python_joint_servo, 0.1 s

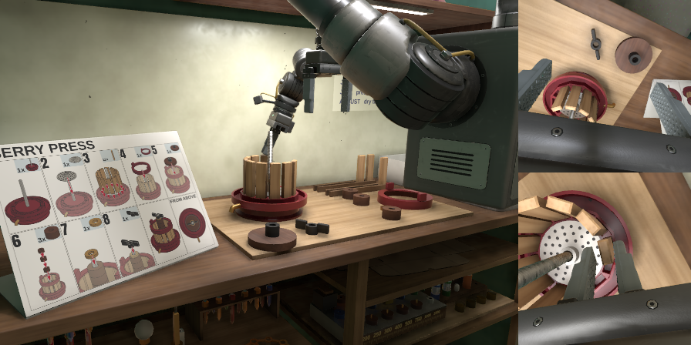R joints 103 -6 -108 49 -60 23 -88, 681 53 985, 19 33 -93, 87 -48 1, 21. L joints 133 24 -91 128 -76 41 -161, 363 134 1132, 0 0 -100, 0 100 0, 110. Torso joints 691. Base. Camera -278 831 1169, 77 -60 -20, -61 -79 2
right.servo_j([1.800, -0.105, -1.877, 0.857, -1.050, 0.397, -1.528])
right.gripper.move(0.021)
left.servo_j([2.322, 0.412, -1.591, 2.237, -1.326, 0.709, -2.801])
left.gripper.move(0.110)
torso.move(0.691)
base.move(0.000, 0.000, 0.000)

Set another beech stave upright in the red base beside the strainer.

right.servo_j([1.871, -0.046, -1.863, 0.915, -1.103, 0.447, -1.553])
right.gripper.move(0.032)
left.servo_j([2.322, 0.407, -1.591, 2.233, -1.326, 0.709, -2.801])
